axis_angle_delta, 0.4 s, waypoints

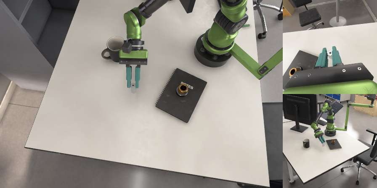R 436 -23 149, 48 60 -63, 78 -62 0, 18. Camera 590 237 777, -23 -31 -92, -81 59 0

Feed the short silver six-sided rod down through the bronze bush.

position: -10.1 5.4 -0.1; rotation: 0.01 0.02 1.00 17.1; gripper: 0.9
